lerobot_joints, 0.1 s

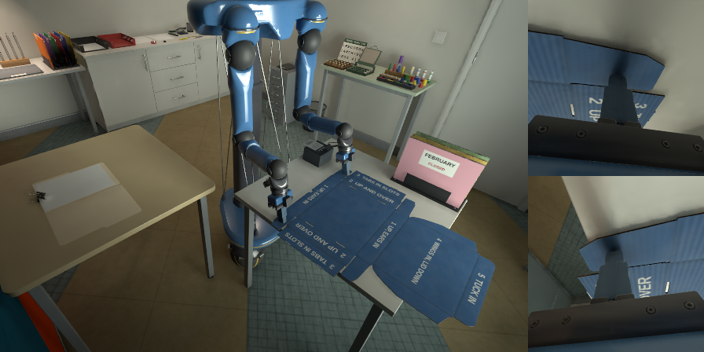R joints 18 -2 106 2 -89 -18, 462 -328 18, 25 -4 -97, -1 100 -4, 0. L joints -13 -4 108 -6 -91 12, 459 154 18, 25 5 -97, 0 100 5, 0. Torso joints 627. Base. Camera 965 -985 856, -55 58 -60, 70 71 5
{"right_j1.pos": 17.7, "right_j2.pos": -1.9, "right_j3.pos": 105.9, "right_j4.pos": 2.2, "right_j5.pos": -89.3, "right_j6.pos": -18.3, "right_grip.pos": 0, "left_j1.pos": -12.9, "left_j2.pos": -3.5, "left_j3.pos": 107.7, "left_j4.pos": -6.3, "left_j5.pos": -90.5, "left_j6.pos": 12.0, "left_grip.pos": 0, "t1.pos": 627.5, "forward.pos": 0.0, "left.pos": 0.0, "turn_left.pos": 0.0}

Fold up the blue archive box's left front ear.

{"right_j1.pos": 17.8, "right_j2.pos": -1.9, "right_j3.pos": 105.4, "right_j4.pos": 1.8, "right_j5.pos": -89.2, "right_j6.pos": -18.5, "right_grip.pos": 0, "left_j1.pos": -13.1, "left_j2.pos": -3.6, "left_j3.pos": 107.3, "left_j4.pos": -6.0, "left_j5.pos": -90.4, "left_j6.pos": 12.1, "left_grip.pos": 0, "t1.pos": 627.0, "forward.pos": 0.0, "left.pos": 0.0, "turn_left.pos": 0.0}
